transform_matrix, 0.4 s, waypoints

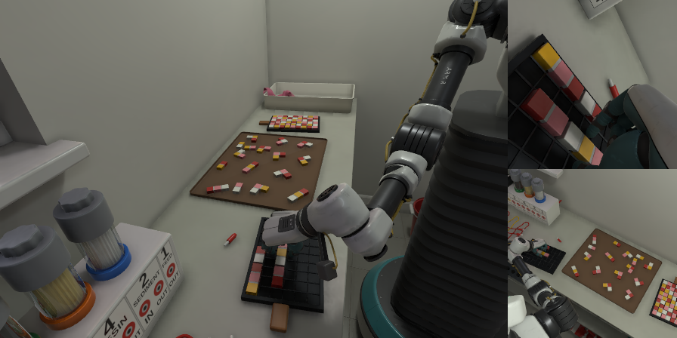R 550 -380 25, -29 -17 -94, 46 -89 2, 17, tips 16 23 124, 16 68 126, 6 44 65, -10 42 58, -22 41 53. Base. Camera 905 -140 526, -64 -55 -53, -62 79 -7
matrix: 0.841 0.456 -0.291 0.550 0.423 -0.890 -0.173 -0.380 -0.338 0.023 -0.941 0.025; gripper: 0.017; thumb: 0.016 0.023 0.124; index: 0.016 0.068 0.126; middle: 0.006 0.044 0.065; ring: -0.010 0.042 0.058; little: -0.022 0.041 0.053
base: 0.000 0.000 0.000

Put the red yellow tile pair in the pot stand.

matrix: 0.841 0.458 -0.289 0.550 0.424 -0.889 -0.175 -0.380 -0.337 0.025 -0.941 0.033; gripper: 0.016; thumb: 0.015 0.025 0.124; index: 0.015 0.068 0.126; middle: 0.006 0.044 0.072; ring: -0.010 0.041 0.064; little: -0.022 0.040 0.058
base: 0.000 -0.001 0.000
